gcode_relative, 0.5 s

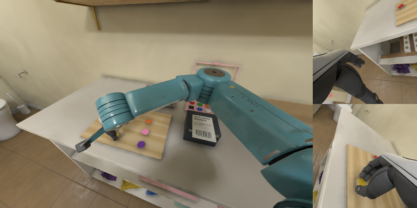R 511 19 33, 2 1 -100, 97 25 2, 21, tips 16 30 124, 23 65 125, 6 67 125. L 418 363 84, 0 0 -100, -100 0 0, 96, tips 15 12 123, 21 -106 124, 4 -106 125. Base. Head -24 38. Camera 216 -35 381, 72 -32 -62, -41 -91 0

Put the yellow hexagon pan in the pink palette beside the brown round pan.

T1 G91 G1 X29.4 Y-76.9 Z17.7 A-0.3 B0.5 C-8.8 S5.1
T1 M100 (index) 0.1 -1.1 0.1
T1 M100 (middle) 0.0 -1.0 -0.4
